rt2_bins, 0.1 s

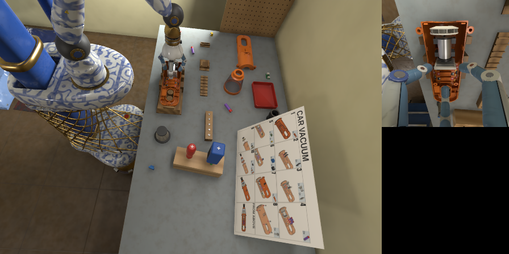R 416 53 881, -1 -11 -99, 86 -51 5, 58, tips 0 -38 146, 34 19 146, -30 17 146. Base. Camera 471 -567 1582, 6 44 -90, 100 5 8

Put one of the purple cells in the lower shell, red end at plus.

0 128 128 128 128 128 128 150 128 128 128 128 128 128 128 128 128 128 128 128
